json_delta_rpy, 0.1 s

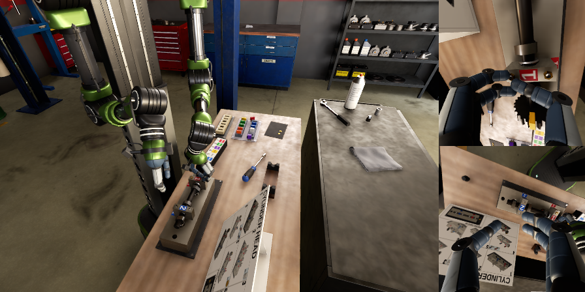R 447 -221 1110, 0 0 -100, -82 57 0, 35, tips 0 -27 146, 12 25 147, -12 25 147. L 377 -21 919, 26 7 -96, -93 -25 -26, 0, tips 0 7 128, 12 -12 132, -12 1 126. Base. Camera 907 -402 1599, -59 52 -62, 68 73 -2

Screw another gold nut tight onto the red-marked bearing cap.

{"right": {"position": {"x": -0.1, "y": 0.3, "z": 0.1}, "grip": 0.28}, "left": {"position": {"x": 0.8, "y": -0.5, "z": 0.0}, "rotation": {"roll": 0.0, "pitch": -0.1, "yaw": -11.1}}}
